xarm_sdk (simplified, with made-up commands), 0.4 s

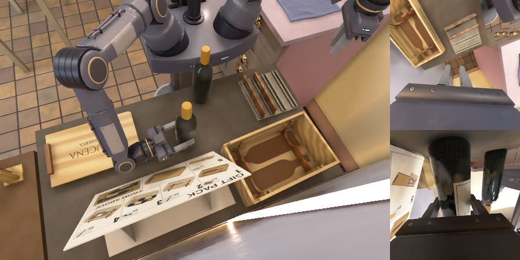R 434 -196 911, -12 99 -1, -99 -12 1, 71. L 422 250 1155, 0 0 -100, -88 48 0, 22. Base. Camera 721 -296 1625, -36 17 -92, 34 94 4
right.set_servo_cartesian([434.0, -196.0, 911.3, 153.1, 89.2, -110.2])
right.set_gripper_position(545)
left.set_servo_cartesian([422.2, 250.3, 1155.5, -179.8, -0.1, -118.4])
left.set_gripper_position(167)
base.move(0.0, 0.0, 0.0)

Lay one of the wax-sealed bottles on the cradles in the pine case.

right.set_servo_cartesian([434.3, -196.0, 932.5, 156.5, 89.7, -106.8])
right.set_gripper_position(467)
left.set_servo_cartesian([421.6, 250.5, 1155.9, -179.7, -0.1, -118.4])
base.move(0.1, 0.1, 0.0)
